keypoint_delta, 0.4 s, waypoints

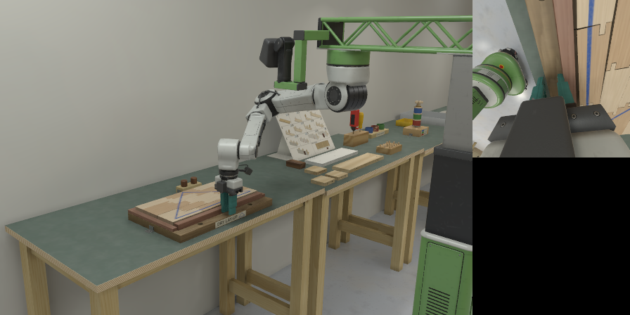R -24 630 1604, 0 100 0, -73 0 68, 26. Base. Camera 677, 0 26 97, 100 -1 0

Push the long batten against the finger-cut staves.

R495500504502500498496499504 B500500500
